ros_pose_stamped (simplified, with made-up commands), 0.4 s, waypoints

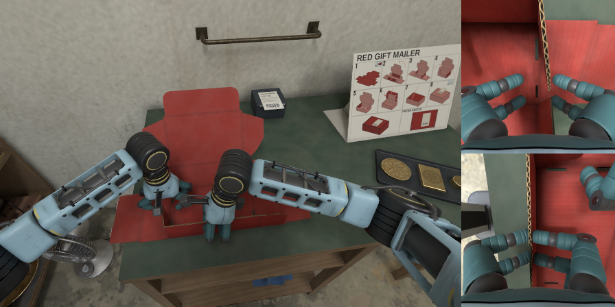R 385 4 36, -1 26 -97, 100 0 -1, 0, tips 19 -14 106, 19 -1 103, -19 -1 102, -19 -14 106. L 465 114 27, 0 0 -100, 1 100 0, 36, tips 19 26 110, 19 -26 111, -19 -26 110, -19 27 111. Base. Camera 129 -10 593, 66 -9 -74, -14 -99 0
right_pose: {position: {x: 0.3852, y: 0.0037, z: 0.0356}, orientation: {x: -0.702, y: -0.700, z: -0.088, w: 0.098}}
right_gripper: {position: 0.0000}
right_thumb: {thumb_x: 0.0186, thumb_y: -0.0141, thumb_z: 0.1063}
right_index: {index_x: 0.0186, index_y: -0.0009, index_z: 0.1026}
right_middle: {middle_x: -0.0186, middle_y: -0.0007, middle_z: 0.1021}
right_ring: {ring_x: -0.0186, ring_y: -0.0139, ring_z: 0.1061}
left_pose: {position: {x: 0.4649, y: 0.1145, z: 0.0265}, orientation: {x: 0.005, y: 1.000, z: -0.001, w: 0.001}}
left_gripper: {position: 0.0361}
left_thumb: {thumb_x: 0.0186, thumb_y: 0.0260, thumb_z: 0.1103}
left_index: {index_x: 0.0186, index_y: -0.0263, index_z: 0.1106}
left_middle: {middle_x: -0.0186, middle_y: -0.0259, middle_z: 0.1104}
left_ring: {ring_x: -0.0186, ring_y: 0.0266, ring_z: 0.1108}
base: {forward: 0.0000, left: 0.0000, turn_left: 0.000}

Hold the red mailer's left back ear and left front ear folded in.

right_pose: {position: {x: 0.3868, y: 0.0023, z: 0.0289}, orientation: {x: -0.702, y: -0.700, z: -0.088, w: 0.098}}
right_thumb: {thumb_x: 0.0186, thumb_y: -0.0076, thumb_z: 0.1021}
right_index: {index_x: 0.0186, index_y: -0.0064, index_z: 0.1002}
right_middle: {middle_x: -0.0186, middle_y: -0.0051, middle_z: 0.1007}
right_ring: {ring_x: -0.0186, ring_y: -0.0033, ring_z: 0.0990}
left_pose: {position: {x: 0.4654, y: 0.1140, z: 0.0262}, orientation: {x: 0.005, y: 1.000, z: -0.002, w: 0.001}}
left_gripper: {position: 0.0283}
left_thumb: {thumb_x: 0.0186, thumb_y: 0.0220, thumb_z: 0.1093}
left_index: {index_x: 0.0186, index_y: -0.0223, index_z: 0.1096}
left_middle: {middle_x: -0.0186, middle_y: -0.0219, middle_z: 0.1094}
left_ring: {ring_x: -0.0186, ring_y: 0.0234, ring_z: 0.1088}
base: {forward: -0.0001, left: 0.0000, turn_left: 0.000}
